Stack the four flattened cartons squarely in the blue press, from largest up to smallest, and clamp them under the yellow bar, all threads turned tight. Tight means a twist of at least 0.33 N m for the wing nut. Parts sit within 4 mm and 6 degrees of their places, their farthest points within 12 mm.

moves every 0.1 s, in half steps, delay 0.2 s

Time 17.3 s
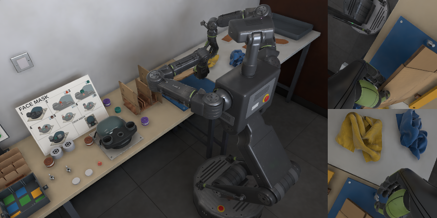C543 R549740631447579468567562540016t515531625i521562626m504562626r488563622l472565609e624663605 L528737580475549583467415540004t515464625i521446625m505446625r487445621l472450609e473700513

hold
hold
hold
hold
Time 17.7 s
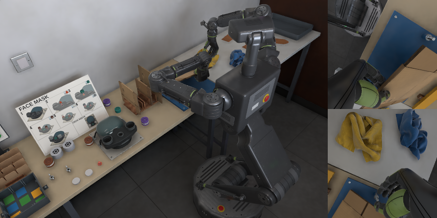C543 R549740631447579468567562540016t515531625i521562626m504562626r488563622l472565609e624663605 L529742582476548585474413542004t515464625i521446625m505446625r487445621l472450609e475702515

hold
L497496495
hold
L498498498
hold
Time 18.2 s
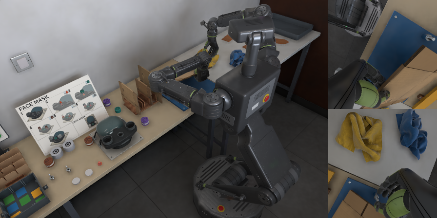C543 R549740631447579468567562540016t515531625i521562626m504562626r488563622l472565609e624663605 L528742582477548585474413542004t515464625i521446625m505446625r487445621l472450609e475702514

hold
hold
R502496498502502500500
R506492501502504500500
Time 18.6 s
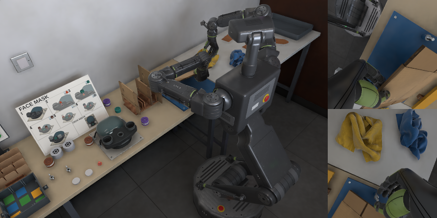C543 R549740631447579468567562540016t515531625i521562626m504562626r488563622l472565609e624663605 L528742582477548585474413542004t515464625i521446625m505446625r487445621l472450609e475702514

R513488507500506502500
R520484513500510502500
R527482516501512504500e520490492
R532478520501516504500e527486488
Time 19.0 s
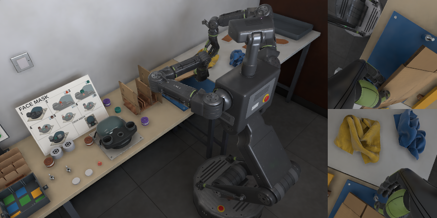C543 R551739632445578470568562538016t515531625i521562626m504562626r488563622l472565609e626663605 L528742582477548585474413542004t515464625i521446625m505446625r487445621l472450609e475702514

R538474521501520506500e534488487
R544474522500522508500e542492487
R550474524500524510500e547494484
R556472525499526512500e551494481
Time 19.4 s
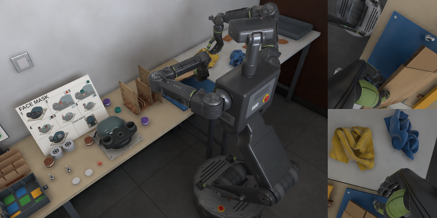C543 R557735637440576477570565531016t515531625i521562626m504562626r488563622l472565609e632661603 L528742582477548585474413542004t515464625i521446625m505446625r487445621l472450609e475702514

R559472521497528512500e556498480
R562474518495530515500e558502480
R562478516492532517500e561508477
R560482514491532521500e563514477
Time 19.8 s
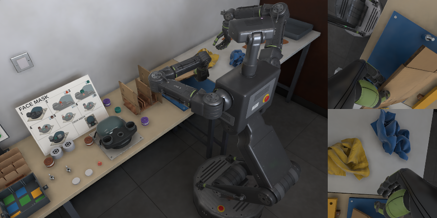C543 R570729644429569490568572514016t515531625i521562626m504562626r488563622l472565609e644659599 L528742582477548585474413542004t515464625i521446625m505446625r487445621l472450609e475702514

R559488509489532522500e565522476 Li498516494m500504498r501500500
R554494504486532524500e563528477
R549500499484532525500e561536477
R540504495481530529500e558542478
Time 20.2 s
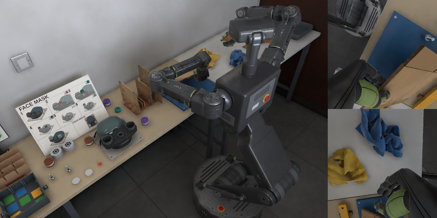C543 R583725647418557504556582492016t515531625i521562626m504562626r488563622l472565609e658662593 L528742582477548585474413542004t515464625i520446626m504446625r488445621l472450609e474702514

R529510490479528530500e553550483
R516514485476524532500
R502518480474520531500
R489522477474516531500e531568497 Lt503480493
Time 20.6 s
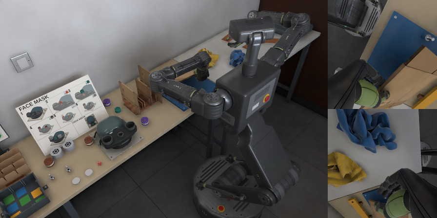C543 R590727647409539517533589469016t515531625i521562626m504562626r488563622l472565609e671671588 L528742582477548585474413542003t515464625i519446626m504446625r488445621l472450609e474702514

R481524477475510527500e524574501
R475528476479502520500e512576509
R473534473487490511500e503578515
R467540474497480505500e491576523
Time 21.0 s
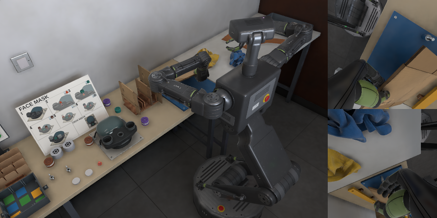C543 R588730643405523521511587452016t515531625i521562626m504562626r488563622l472565609e678686587 L528742582477548585474413542004t515465625i519446626m504446625r488445621l472450609e474702514

R463542475504472501500e477570528
R457542474505470497500
R450534474508468494500e459560536
R444530475512466491500e450536540
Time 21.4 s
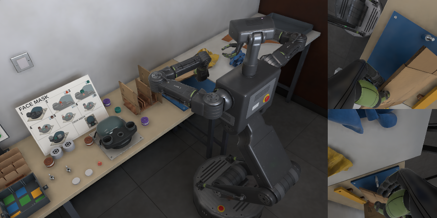C543 R580740637402519504514585450016t515531625i521562626m504562626r488563622l472565609e676702592 L528742582476548585474413542004t515465625i519447626m504446625r488445621l472450609e474702514

R442522477515466489500e443520543
R441516479517466487500e440520540
R443510481518466486500e436512539
R447504482520466486500e436500537
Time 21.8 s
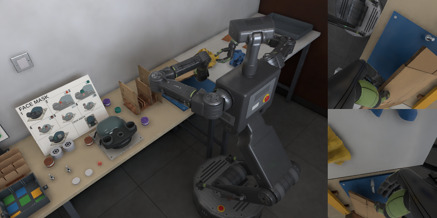C543 R570747632404525484529587461016t515531625i521562626m504562626r488563622l472565609e666712600 L528742582476548585474413542004t515465625i519447626m504446625r488445621l472450609e474702514

R450496485522468484500e435490534
R453492489524472483500e438486529
R459488493524474483500e437480527 Lt502480493i500516493m500503499
R464484496524476483500e439476523
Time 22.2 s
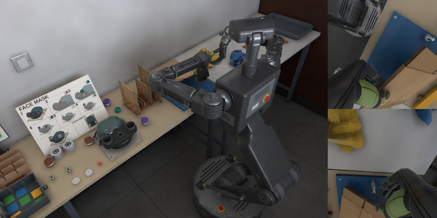C543 R557749628416541464548587487016t515531625i521562626m504562626r488563622l472565609e652712608 L528742582476548585474413542004t515465625i519447626m504446625r488445621l472450609e474702514

R467480499524478483500e442470520
R473478502524480483500e452468514
R477476503524484483500e454466512
R481476504522486484500e459470507
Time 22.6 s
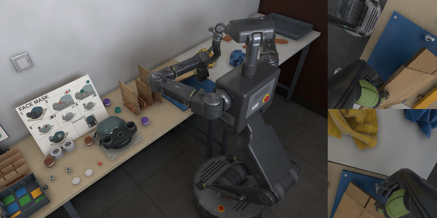C543 R551747628428556459558581509016t515531625i521562626m504562626r488563622l472565609e639707613 L528742582477548585474413542004t513465625i517447626m504446625r488445621l472450609e475702514

R485476505520488486500e466474505
R487476505519490490500e470474504
R489478504516492491500e477474501
R493482503512494492500
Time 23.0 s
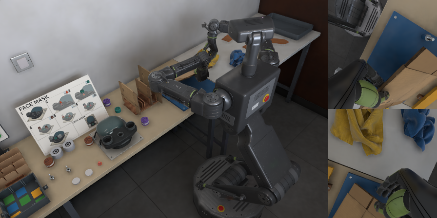C543 R547743629440571462565570529016t515531625i521562626m504562626r488563622l472565609e630700615 L528742582477548585474413542004t513465625i517447626m504446625r488445621l472450609e475702514

R496486501510496494500
R496488501507498495500
hold
R498496498
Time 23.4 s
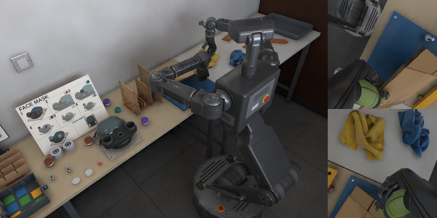C543 R545739631447578467567562540016t515531625i521562626m504562626r488563622l472565609e626696615 L528742582477548585474413542004t513465625i517447626m504446625r488445621l472450609e475702514

hold
hold
hold
hold
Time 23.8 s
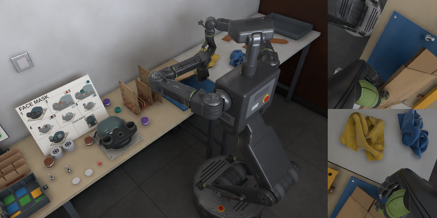C543 R545739631447579468568562540016t515531625i521562626m504562626r488563622l472565609e626695615 L528742582477548585474413542004t513465625i517447626m504446625r488445621l472450609e475702514

R499498496 Lt504480493m500502499
hold
R499498496
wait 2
L499508494502496500500
R497498495 L500520492504492501500
R488502491 L500532490505488503500
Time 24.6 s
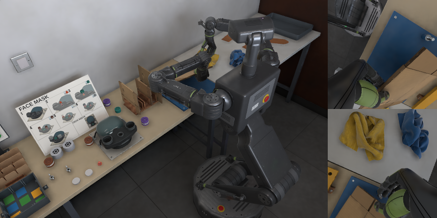C543 R545739631447579468568562540016t515531625i521562626m504562626r488563622l472565609e625695615 L528742582476547585474413541004t513465625i517447626m504446625r488445621l472450609e475702514

R473510486 L500538490507486504500
R451520479 L500534490508488502500
R433528470 L500526490506492501500t503485495i503513495m500501500
R420534465e431506497 L500516492502496500500t501495499i501504499
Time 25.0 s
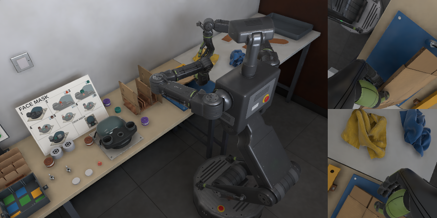C543 R542740630447579468568562540016t515531625i521562626m504562626r488563622l472565609e623696616 L528748581469544584472411536004t513465625i517447626m504446625r488445621l472450609e475706515

R418538463502500500500 L501510494498500502500t500501500i499499500m500499500r500499500l500499500
R418538463 L504510493493504503500t499503500i498497500m500497500r500497500l500496500
R424540464 L506514491493506503500t500505499i498495499m500495499r500494500l499495500
R432542464 L509520490491506502500t501507499i500486500m500491500r500492500l500488500
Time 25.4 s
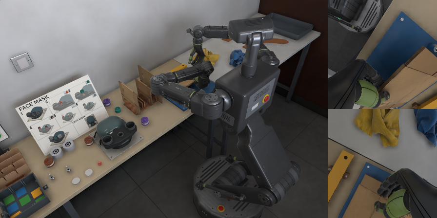C543 R525748623447579468567562540016t515531625i521562626m504562626r488563622l472565609e608698615 L528753580465543584472410534006t513466625i518446626m504445626r488445621l472450609e476708516

R442546464 L509528488489506502500t501504500i501488499m500493500
R455550465 L509538488489508504500t501501500i503495499r499496501l500492500
R464552467 L511546488487510503500t501499500i503501500l501494500
R471546473 L510546490487510503500i502503500
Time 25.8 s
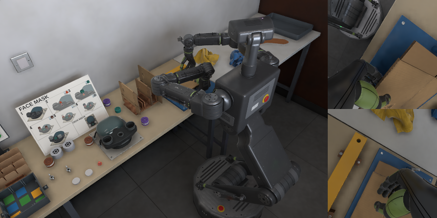C543 R509759615447579468567562540016t515531625i521562626m504562626r488563622l472565609e594703612 L530759578469548582475413542023t514472624i518433625m504436625r488436621l472438609e477710517

R480538479e478516489 L508540492489508504500t501499500l501498500
R491530488e487512493 L504530493491504502500
R499520496e495510497 L501518496496504501500
R500512498
